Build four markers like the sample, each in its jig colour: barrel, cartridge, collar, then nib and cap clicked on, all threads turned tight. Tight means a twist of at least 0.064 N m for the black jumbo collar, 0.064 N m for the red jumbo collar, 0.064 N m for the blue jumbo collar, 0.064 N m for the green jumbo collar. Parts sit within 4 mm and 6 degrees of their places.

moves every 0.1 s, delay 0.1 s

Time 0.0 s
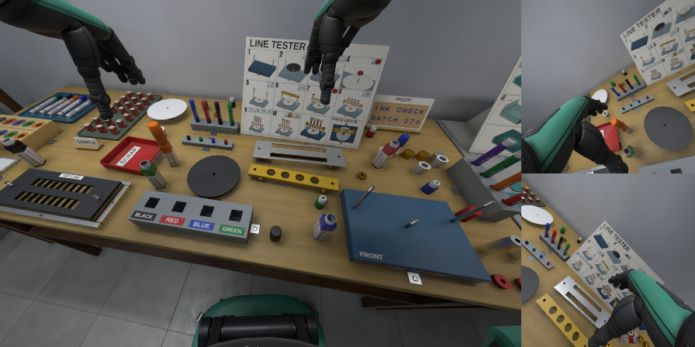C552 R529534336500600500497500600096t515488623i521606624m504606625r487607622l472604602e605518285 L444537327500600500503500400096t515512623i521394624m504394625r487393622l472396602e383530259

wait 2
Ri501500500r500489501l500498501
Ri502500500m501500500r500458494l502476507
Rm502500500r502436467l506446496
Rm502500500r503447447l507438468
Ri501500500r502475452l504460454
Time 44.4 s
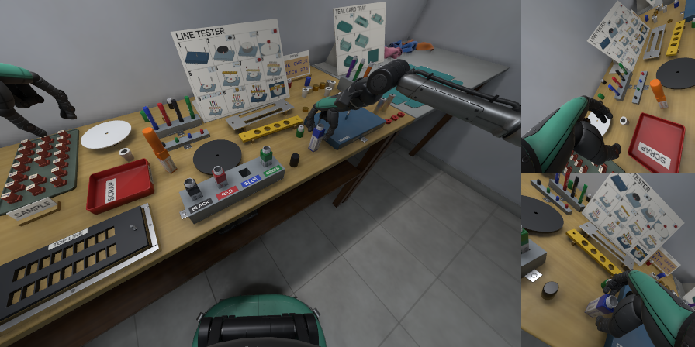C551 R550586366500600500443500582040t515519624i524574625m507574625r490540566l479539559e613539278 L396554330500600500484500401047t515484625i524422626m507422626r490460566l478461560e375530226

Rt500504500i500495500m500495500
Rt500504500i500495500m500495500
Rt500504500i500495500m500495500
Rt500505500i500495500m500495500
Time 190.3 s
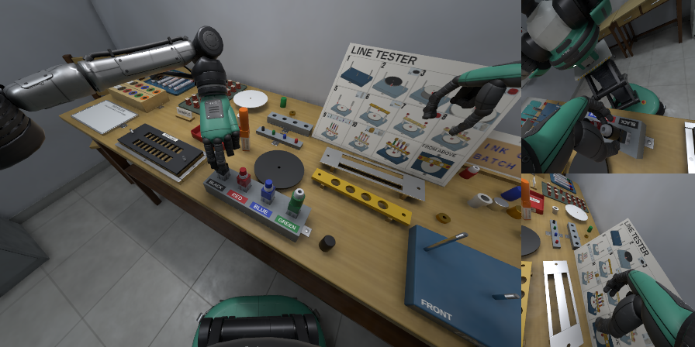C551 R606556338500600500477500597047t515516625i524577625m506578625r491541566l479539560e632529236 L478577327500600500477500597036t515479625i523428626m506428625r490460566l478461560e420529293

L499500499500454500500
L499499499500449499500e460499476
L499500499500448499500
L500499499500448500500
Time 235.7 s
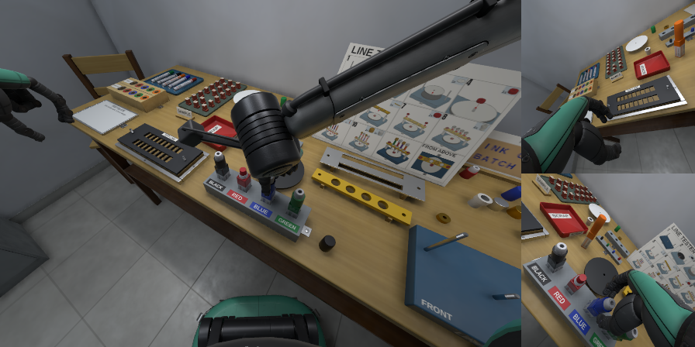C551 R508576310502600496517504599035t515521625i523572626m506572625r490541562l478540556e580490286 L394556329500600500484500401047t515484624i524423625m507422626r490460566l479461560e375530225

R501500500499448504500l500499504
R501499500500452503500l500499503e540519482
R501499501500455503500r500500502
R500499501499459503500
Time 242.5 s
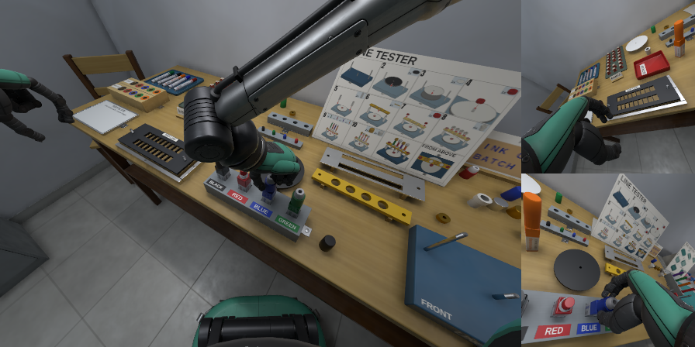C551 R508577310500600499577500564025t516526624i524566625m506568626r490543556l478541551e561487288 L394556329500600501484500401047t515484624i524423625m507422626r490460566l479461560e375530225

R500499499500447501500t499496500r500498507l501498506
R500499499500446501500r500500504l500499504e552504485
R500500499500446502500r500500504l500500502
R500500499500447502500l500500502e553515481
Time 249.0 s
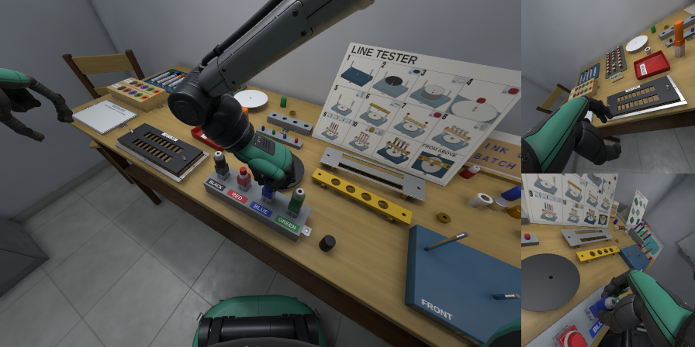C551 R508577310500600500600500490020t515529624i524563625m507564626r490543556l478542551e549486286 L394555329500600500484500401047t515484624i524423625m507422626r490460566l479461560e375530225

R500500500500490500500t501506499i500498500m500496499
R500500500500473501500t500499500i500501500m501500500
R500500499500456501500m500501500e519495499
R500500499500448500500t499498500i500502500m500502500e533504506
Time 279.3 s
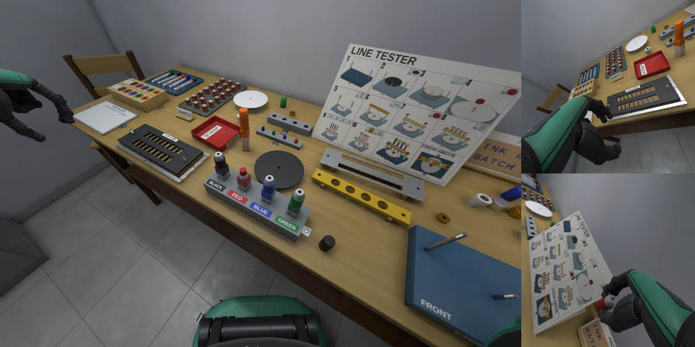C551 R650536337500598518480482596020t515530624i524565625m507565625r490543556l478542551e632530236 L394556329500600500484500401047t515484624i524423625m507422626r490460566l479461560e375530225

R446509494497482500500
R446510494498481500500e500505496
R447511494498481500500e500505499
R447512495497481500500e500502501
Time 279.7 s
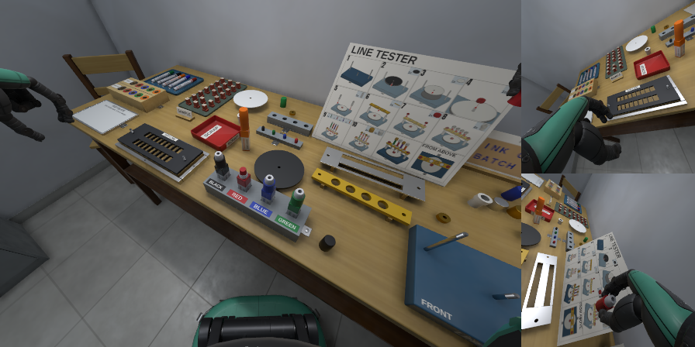C551 R627539334498599515454486588020t515530624i524565625m507565625r490543556l478542551e632531233 L394555329500600500484500401047t515484624i524423625m507422626r490460566l479461560e375530225

R446510495497481501500e500499503
R446510494498481501500e500497505
R446511494498482501500e500497506
R446511495498482501500
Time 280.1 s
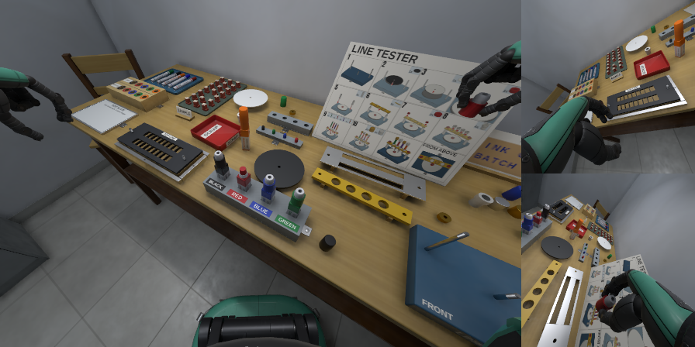C551 R604543331495599511432489572020t515530624i524565625m507565625r490543556l478542551e632531234 L394555329500600500484500401047t515484624i524423625m507422626r490460566l479461560e375530225

R447511495498481502500
R447510495499481502500
R447510494499482502500
R447509494499482502500e496489520 Le500501500
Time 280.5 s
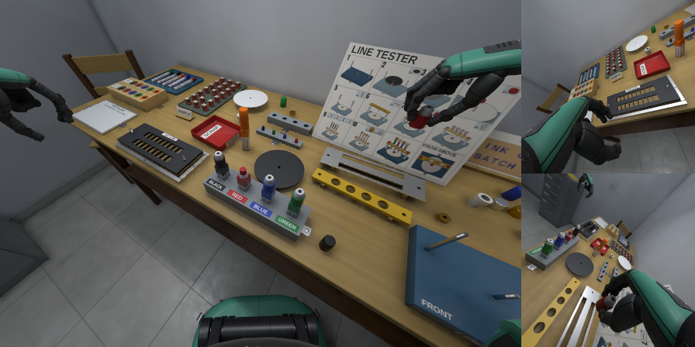C551 R581548329492599506414490551020t515530624i524565625m507565625r490543556l478542551e631529240 L394555329500600500484500401047t515484624i524423625m507422626r490460566l479461560e375530225

R447509494499482502500
R448509494500482502500
R448512494499481502500
R448510495500481502500e487489533
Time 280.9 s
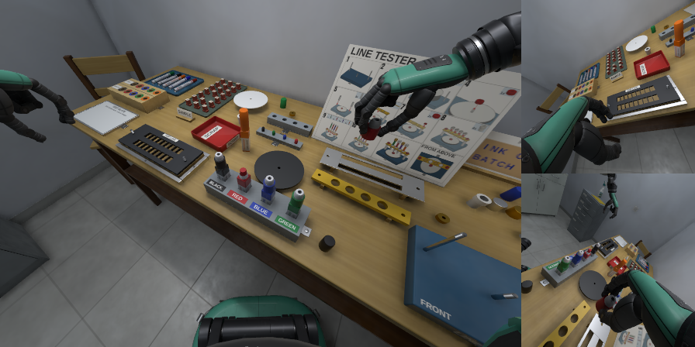C551 R558553326489599502404488525020t515530624i524565625m507565625r490543556l478542551e629525250 L394556329500600500484500401047t515484624i524423625m507422626r490460566l479461560e375531225

R448509495500482502500e486489533
R448509495500482503500e483490535
R448510495500482503500e478493537
R447509495500482503500e475496537
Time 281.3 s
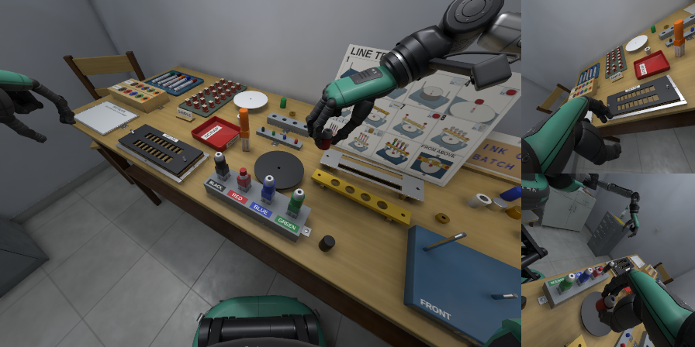C551 R537557324486599499401486501020t515530624i524565625m507565625r490543556l478542551e622521265 L394556329500600500484500401047t515484624i524423625m507422626r490460566l479461560e375531225

R447510495500482503500e471496537
R448510494501482504500
R449510494501483504500
R452511495501484503500e463506532
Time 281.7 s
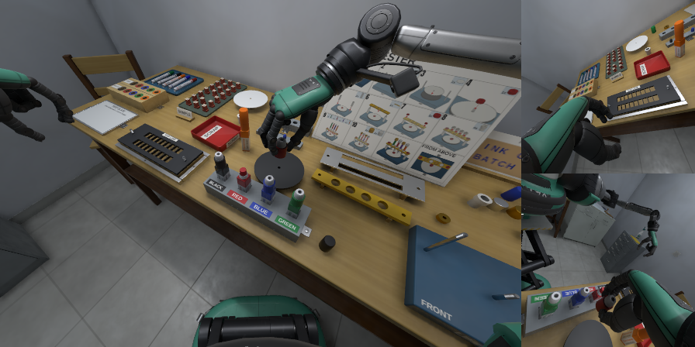C551 R511562321483598494406482471020t515530624i524565625m507565625r490543556l478542551e609519281 L394556329500600500484500401047t515484624i524423625m507422626r490460566l479461560e375531225

R457511496501485503500e465504526
R470511497501490503500
R484510498501495502500
R494506499501497501500
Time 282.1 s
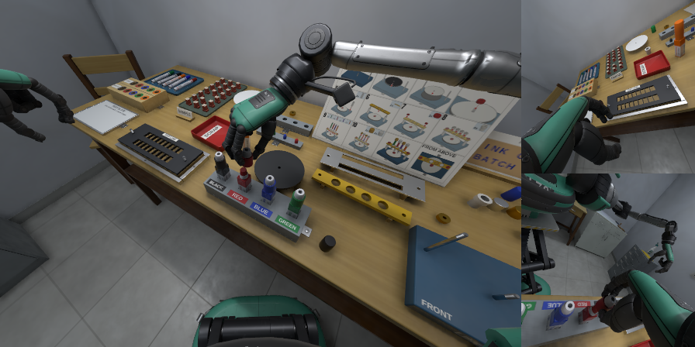C551 R496566320481598491414479454020t515530624i524565625m507565625r490543556l478542551e595521293 L394556329500600500484500401047t515484624i524423625m507422626r490460566l479461560e375531225

R498503499
R499501499
hold
hold
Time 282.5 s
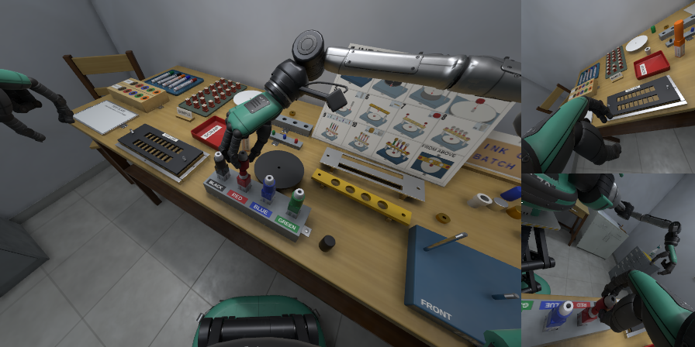C551 R494568319480598492415479452020t515530624i524565625m507565625r490543556l478542551e593522294 L394556329500600500484500401047t515484624i524423625m507422626r490460566l479461560e375531225

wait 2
R499503500501500499500
R498506500502500497500
R498508500502500497500
R498508500501500498500
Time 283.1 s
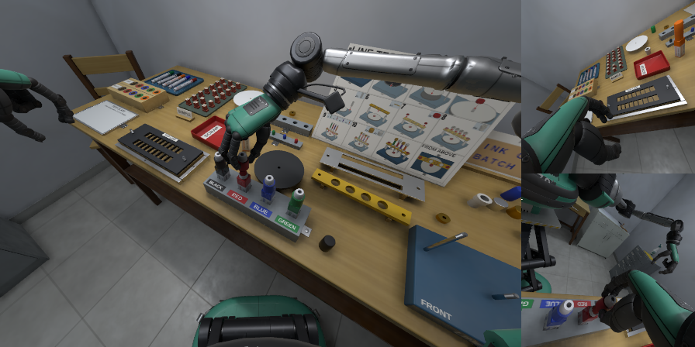C551 R494569319481598493415480452020t515530624i524565625m507565625r490543556l478542551e592522294 L394556329500600500484500401047t515484624i524423625m507422626r490460566l479461560e375531225

R499508499
R500507499
R500506500t502513496
R500505500
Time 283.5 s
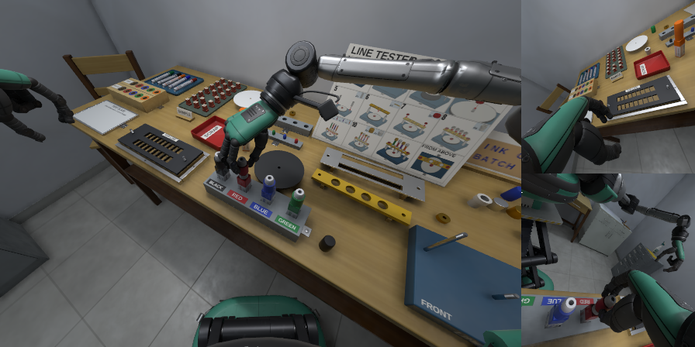C551 R493573319484599494414483451020t515530624i524565625m507565625r490543556l478542551e591523295 L394556329500600500484500401047t515484624i524423625m507422626r490460566l479461560e375531225

R500504500
R500504500
R500504500
R500503499
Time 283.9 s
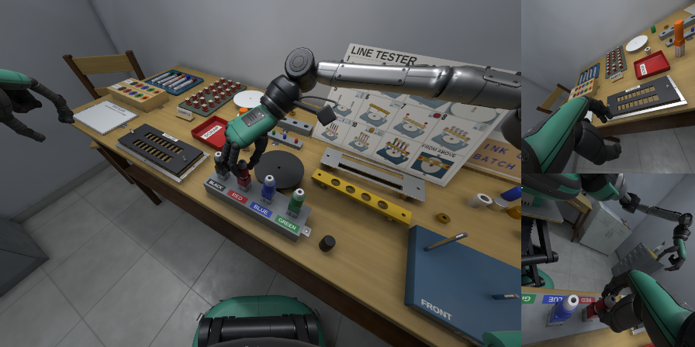C551 R493575320484599494414483451020t515530624i524565625m507565625r490543556l478542551e591524295 L394556329500600500484500401047t515484624i524423625m507422626r490460566l479461560e375531225

hold
R500500500
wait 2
Rt501510498i499495499m499495498
Rt500503499i500498499m500498499
Rt500499500i500501500m500501500
Rt500499500m501502500
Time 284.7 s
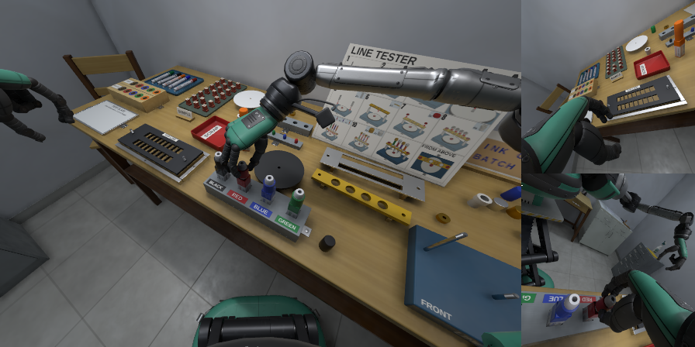C551 R493576319484599494414483451021t515529624i524565625m506565625r490543556l478542551e591525295 L394556329500600500484500401047t515484624i524423625m507422626r490460566l479461560e375531225

Rt500499500i500502500m500502500
Rt500498500i500503500m500503500
Rt500494500i500506500m500505500r500499501l500499501
Rt500494500r500499502
Ri500503500r500498506l501498505
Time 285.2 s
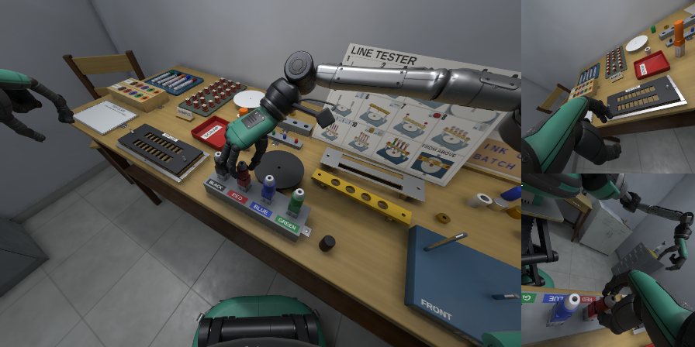C551 R493576319484599494414483451031t515525624i524570625m507570625r490543556l478541551e591525295 L394556329500600500484500401047t515484624i524423625m507422626r490460566l479461560e375531225

Rr500499504l501499504
R500500500500500499500r500498507l501499506
R500500500501500497500i499500500
R500500499502500495500r500499505l500499504e495489501
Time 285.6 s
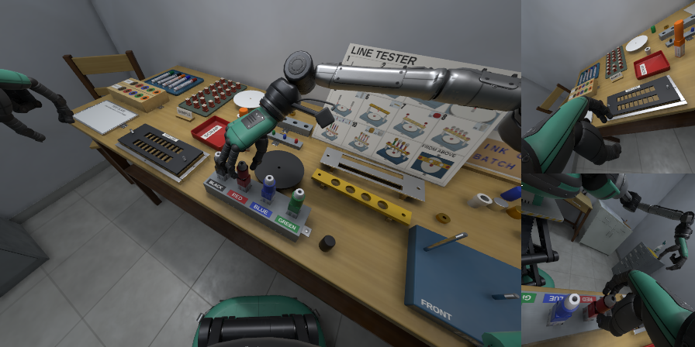C551 R493576320485599494414484451035t515522624i524572625m507572625r491541563l479540557e591525295 L394556329500600500484500401047t515484624i524423625m507422626r490460566l479461560e375531225

R499499499503500493500l500500502
R499499499503500491500l500500501
R499500500503500492500
R499500500503499494500
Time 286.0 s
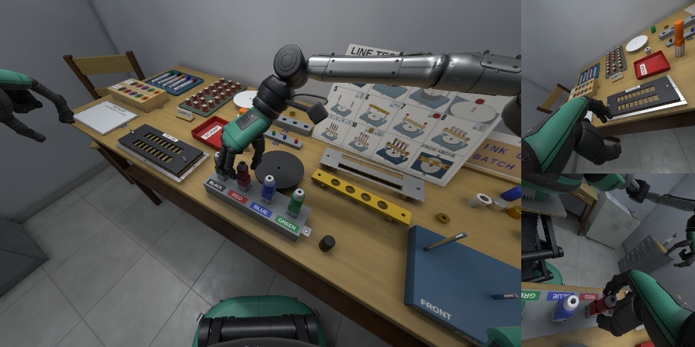C551 R493576319496600498413496451035t515522624i523572625m507572625r490540566l479539559e588520296 L394556329500600500484500401047t515484624i524423625m507422626r490460566l479461560e375531225

R500499500502496497500
R500499500500491499500
R500500499500477500500e482507508
R500500500500462500500
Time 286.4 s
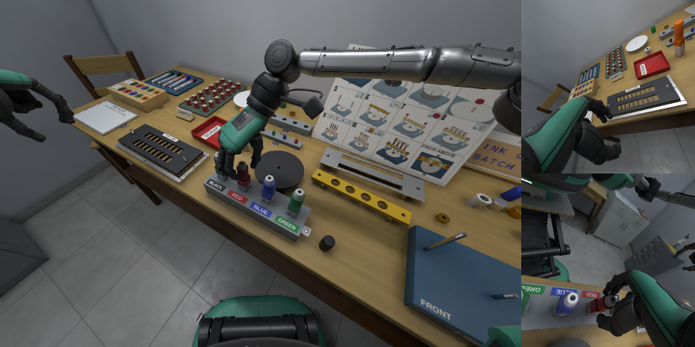C551 R493576320500600500416500445035t515522624i523572625m507572625r490540566l479539559e584519297 L394556329500600500484500401047t515484624i524423625m507422626r490460566l479461560e375531225

R500500501500455500500e460508512
R499500500500455500500
R499500499500462500500
R500500499499471500500e472501503
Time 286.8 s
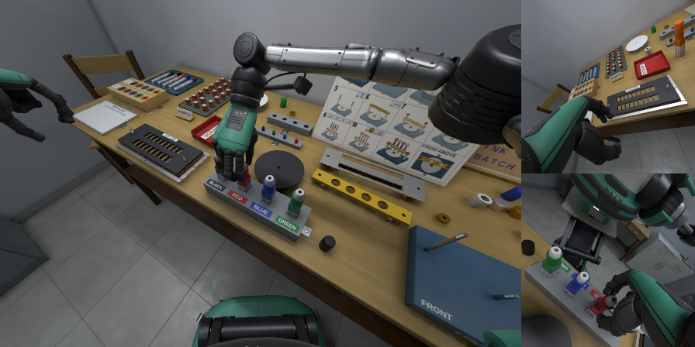C551 R493576319500600500470500405035t515522624i523572625m507572625r490540566l479539559e569522301 L394556329500600500484500401047t515484624i524423625m507422626r490460566l479461560e375531225

R501500500500484500500
R501499500500494500500
hold
R500500500
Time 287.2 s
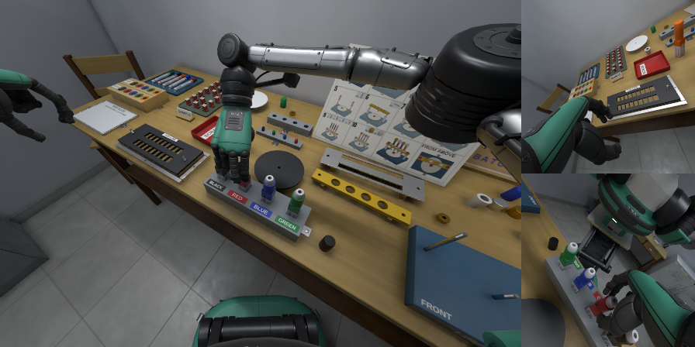C551 R493576320499600499490499400035t515522624i523572625m507572625r490540566l479539559e562522302 L394556329500600500484500401047t515484624i524423625m507422626r490460566l479461560e375531225

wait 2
R499499499t500503500i500498500m500498500
Rt500505500i500496500m500496500
Ri500496500m500496500
R500500499500501500500t500504500i500496500m500496500
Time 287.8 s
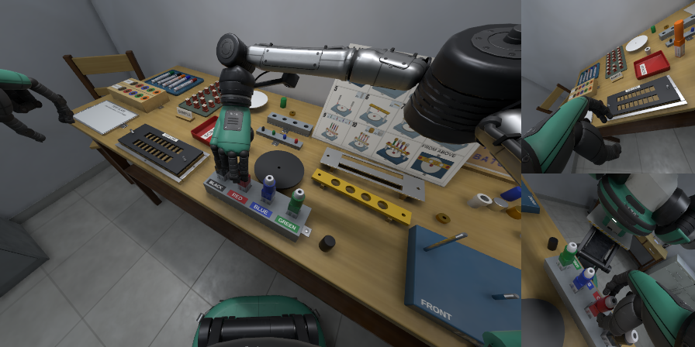C551 R493576319500600499490499401031t515524624i523570625m507570625r490540566l479539559e562523302 L394556329500600500484500401047t515484624i524423625m507422626r490460566l479461560e375531225

R500500499500504500500t500504500i500496500m500496500
R500500500500509500500t500504500i500496500m500496500
R500500500501526499500t500504500i500496500m500495500
R501500500501542499500t499500500i501500500m499500500e539495494
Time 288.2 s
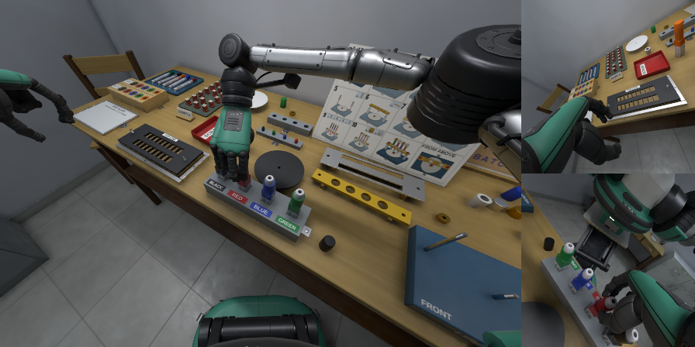C551 R493576319500600499483499401023t515528624i523566625m507566625r490540566l479539559e563523302 L394556329500600500484500401047t515484624i524423625m507422626r490460566l479461560e375531225

R501500500500550500500t501506498i500498499m499498499r500500499
R501500499500552501500t501512497i499496499m499496498r500500497l500500497e546488486
R500499499500552501500t502515495i499493498m500493497l501500497
R500499500500552500500t502514496r500500497e536477480
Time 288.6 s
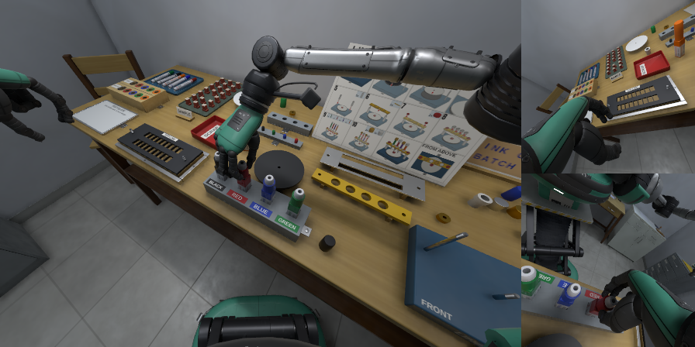C551 R493576319501600500425501434021t515529624i524565625m506566625r490540565l478539559e581519298 L394555329500600500484500401047t515484624i524423625m507422626r490460566l479461560e375531225

R500498500500551500500i499492498m500492497r500500497l501501498e524467479 Le500499500
R499498499500549501500l500500498
R499499499500543501500r500500497l500500498e496449479
R499499499500538500500r500500497l500500498
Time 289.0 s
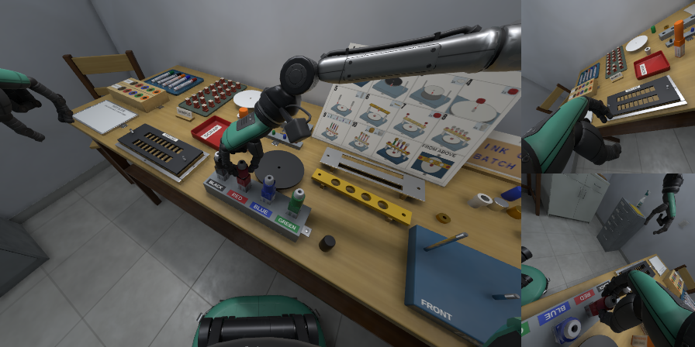C551 R493576319501600500400501504019t515530624i524565625m506565625r491540561l479540555e591506290 L394555329500600500484500401047t515484624i524423625m507422626r490460566l479461560e375531225

R499499500500535499500
R500499500500528500500m500493498r499501497l500501498
R500499500500522500500e447452468
R500499500500519500500
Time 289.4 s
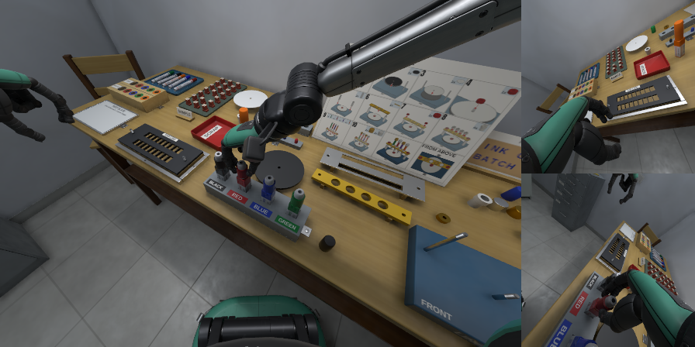C551 R493576319500600500414500552019t515530624i524564625m506565625r490540559l479540553e578481279 L394556329500600500484500401047t515484624i524423625m507422626r490460566l479461560e375531225

R501499501500519500500r500501499l500501499e443469465
R501499500500519499500e462483476
R500500499499523499500e490497496
R499500500500535500500r500501499l500500499e510509515
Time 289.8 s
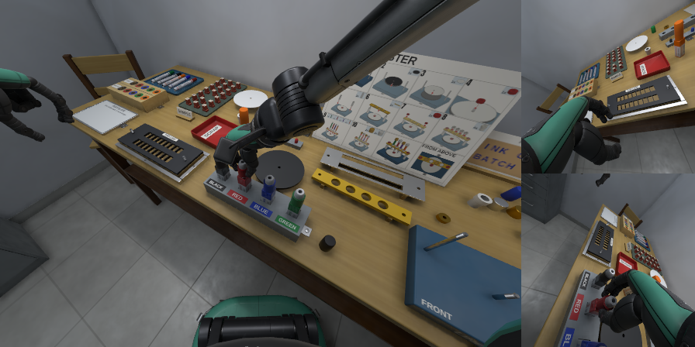C551 R493576319501600500432500573020t515530624i524564625m506565625r490541557l478541552e556468266 L394556329500600500484500401047t515484624i524423625m507422626r490460566l479461560e375531225

R499500501501546500500e511517525
R499499501501551500500e502523531
R499499500500552499500e494529535
R498499500500552499500e488535537
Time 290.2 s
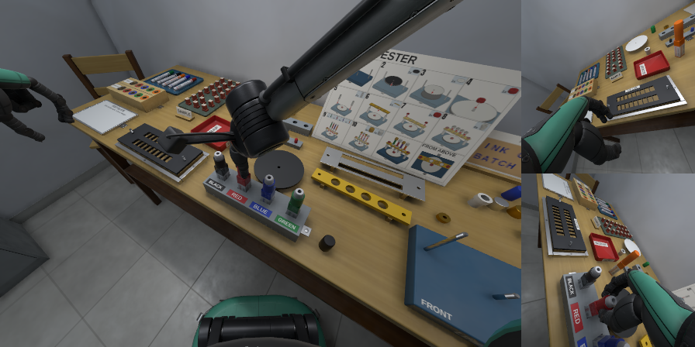C551 R492576319500600500478500597020t515530624i524564625m506565625r490542556l478541551e558474275 L394555329500600500484500401047t515484624i524423625m507422626r490460566l479461560e375531225

R499501500499552499500e485542538
R500501500499552500500e480539530
R501501499500552500500e476532520
R500501499500551499500e481538520
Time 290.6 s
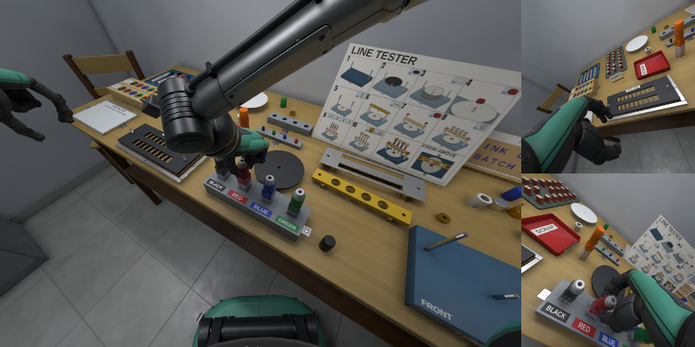C551 R492576320499600500561500580019t515530624i524564625m506565625r490542556l478541551e552490289 L394556329500600501484500401047t515484624i524423625m507422626r490460566l479461560e375531225

R499500499499548499500e489549523
R501501500499539500500e494544519
R501502500500530500500e496532511
R501501499499526499500e492508501
